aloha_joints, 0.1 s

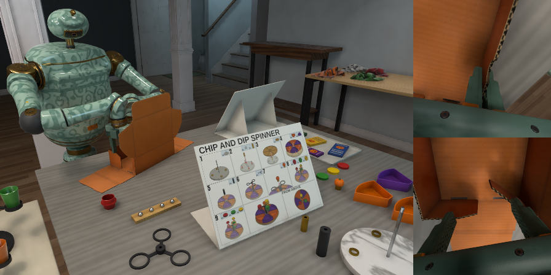R joints 77 29 -76 99 110 -117 6, 489 -109 87, 1 1 -100, 98 17 1, 80. L joints 63 18 -73 106 102 -128 33, 411 36 41, 0 0 -100, -100 2 0, 3. Torso joints 273. Base. Camera 1381 -860 617, -49 78 -39, 85 53 -1
[1.103, 0.312, -1.273, 1.846, 1.788, -2.234, 0.585, 0.03, 1.345, 0.498, -1.320, 1.733, 1.911, -2.043, 0.112, 0.73, 0.273, 0.000, 0.000, 0.000]

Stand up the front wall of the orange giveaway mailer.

[1.089, 0.309, -1.274, 1.828, 1.770, -2.225, 0.580, 0.00, 1.325, 0.467, -1.323, 1.684, 1.892, -2.040, 0.048, 0.79, 0.271, 0.000, 0.000, 0.000]
